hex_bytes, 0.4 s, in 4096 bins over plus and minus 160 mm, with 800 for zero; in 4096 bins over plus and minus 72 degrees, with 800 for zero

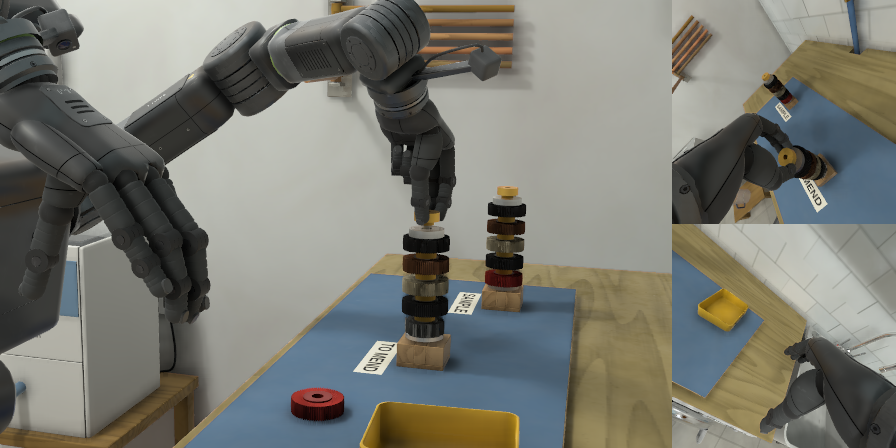R -147 150 576, 0 100 0, 96 0 -27, 96, tips 15 -12 123, 21 106 124, 4 106 125, -13 107 122, -28 104 102. L 109 168 1024, 0 100 0, -43 0 -90, 20, tips 15 -29 124, 23 -63 125, 6 -65 125, -10 -42 56, -22 -42 51. Camera 1233, 0 18 98, 100 -1 0

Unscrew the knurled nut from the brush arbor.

8018018008008008000008008008008008008008008008008008008008008008008007FC82D800801954C467D195387681D74284280B75D83E8027FB7FD800800800
